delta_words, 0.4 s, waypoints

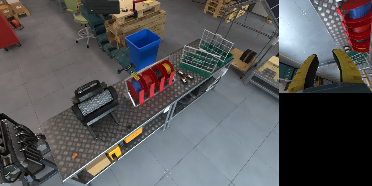R -26 862 833, 47 88 8, -36 12 92, 41. Base. Camera 1492, 0 79 61, 100 0 0

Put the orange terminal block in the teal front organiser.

R right 0 close 1 B499385501
